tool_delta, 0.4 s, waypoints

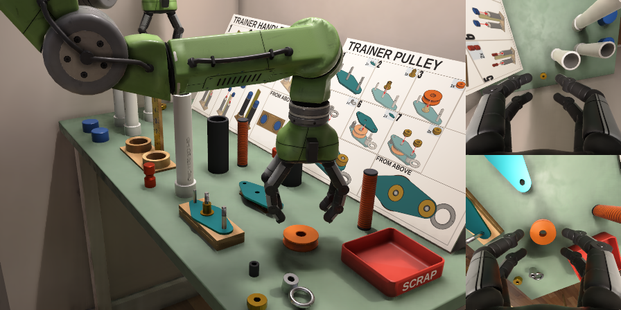R 113 392 707, 0 100 0, 100 0 2, 60, tips 18 -38 147, 18 38 147, -18 38 147, -18 -38 147. L -195 262 1386, 1 100 -4, -95 0 -31, 36, tips 18 26 147, 18 -26 147, -18 -26 147, -18 26 147. Base. Camera 455, 0 39 92, 100 0 0

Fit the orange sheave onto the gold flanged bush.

R499500547500500501501t500501500i500500500m500500500r500500500 L500500500500500500501t500500500i500500500m500500500r500500500 B500500500
